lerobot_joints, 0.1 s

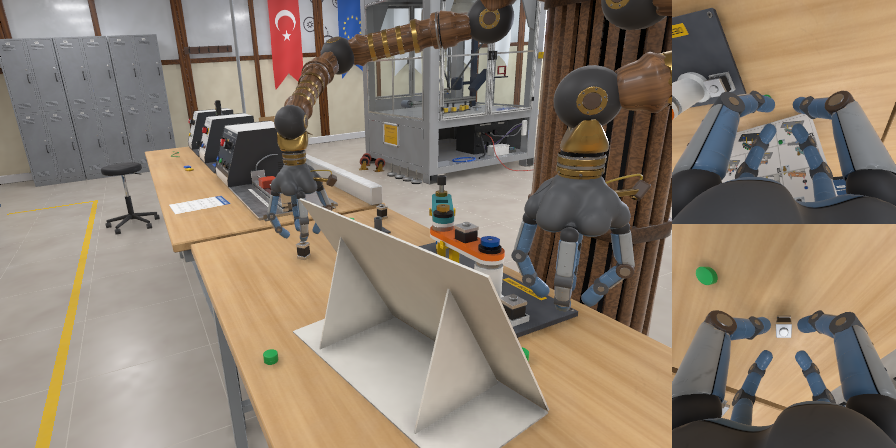R joints 35 83 -111 93 82 -70 64, 690 -141 81, 0 0 -100, 100 -5 0, 60, tips 0 -40 179, 40 0 179, 0 40 179, -40 -1 179. L joints 98 86 -112 132 72 -77 -10, 403 483 148, 0 0 -100, -69 73 0, 43, tips 0 31 179, 32 0 179, 0 -31 179, -31 0 179. Torso joints 407. Base. Camera 890 993 491, -24 -91 -33, -96 27 -6
{"right_j1.pos": 34.5, "right_j2.pos": 83.2, "right_j3.pos": -111.0, "right_j4.pos": 93.0, "right_j5.pos": 81.6, "right_j6.pos": -69.5, "right_j7.pos": 64.0, "right_grip.pos": 31, "right_thumb_x.pos": 0.0, "right_thumb_y.pos": -39.6, "right_thumb_z.pos": 178.8, "right_index_x.pos": 39.7, "right_index_y.pos": 0.1, "right_index_z.pos": 178.9, "right_middle_x.pos": -0.1, "right_middle_y.pos": 39.9, "right_middle_z.pos": 179.0, "right_ring_x.pos": -39.6, "right_ring_y.pos": -0.5, "right_ring_z.pos": 178.9, "left_j1.pos": 98.1, "left_j2.pos": 86.2, "left_j3.pos": -111.6, "left_j4.pos": 131.8, "left_j5.pos": 72.3, "left_j6.pos": -76.8, "left_j7.pos": -10.1, "left_grip.pos": 22, "left_thumb_x.pos": 0.0, "left_thumb_y.pos": 31.4, "left_thumb_z.pos": 178.9, "left_index_x.pos": 31.5, "left_index_y.pos": 0.1, "left_index_z.pos": 178.8, "left_middle_x.pos": -0.4, "left_middle_y.pos": -31.4, "left_middle_z.pos": 178.6, "left_ring_x.pos": -31.2, "left_ring_y.pos": -0.1, "left_ring_z.pos": 178.9, "t1.pos": 406.5, "forward.pos": 0.0, "left.pos": 0.0, "turn_left.pos": 0.0}

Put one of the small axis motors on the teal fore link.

{"right_j1.pos": 34.2, "right_j2.pos": 81.8, "right_j3.pos": -111.6, "right_j4.pos": 91.9, "right_j5.pos": 80.5, "right_j6.pos": -68.9, "right_j7.pos": 63.7, "right_grip.pos": 26, "right_thumb_x.pos": 0.0, "right_thumb_y.pos": -34.6, "right_thumb_z.pos": 178.8, "right_index_x.pos": 34.7, "right_index_y.pos": 0.1, "right_index_z.pos": 178.9, "right_middle_x.pos": 0.0, "right_middle_y.pos": 34.9, "right_middle_z.pos": 179.0, "right_ring_x.pos": -34.6, "right_ring_y.pos": 0.5, "right_ring_z.pos": 178.9, "left_j1.pos": 98.0, "left_j2.pos": 86.2, "left_j3.pos": -111.6, "left_j4.pos": 131.8, "left_j5.pos": 72.3, "left_j6.pos": -76.8, "left_j7.pos": -10.1, "left_grip.pos": 22, "left_thumb_x.pos": 0.0, "left_thumb_y.pos": 31.0, "left_thumb_z.pos": 178.7, "left_index_x.pos": 31.6, "left_index_y.pos": 0.1, "left_index_z.pos": 179.4, "left_middle_x.pos": -0.4, "left_middle_y.pos": -31.8, "left_middle_z.pos": 178.7, "left_ring_x.pos": -31.4, "left_ring_y.pos": -0.1, "left_ring_z.pos": 179.5, "t1.pos": 406.5, "forward.pos": 0.0, "left.pos": 0.1, "turn_left.pos": 0.0}
